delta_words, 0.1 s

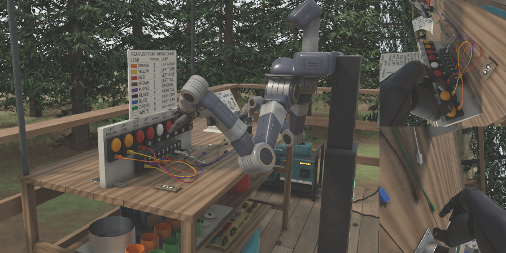R 290 451 2146, 16 81 56, -96 0 27, 12, tips 15 28 125, 15 66 126, 7 43 75, -10 40 66, -21 39 60. L -52 269 1259, -63 71 33, -46 0 -89, 13, tips 15 -27 124, 15 -67 126, 6 -44 74, -10 -41 66, -21 -39 59. Base. Camera 556, 0 20 98, 100 0 0

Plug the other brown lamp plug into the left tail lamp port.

R left 11 down 18 away 5 tipaway 0t500500500i500500499m500500500r500500500l500500500 L left 1 near 1 close 1t500500499i500500500m500500500r500500499l501501499 B500500500
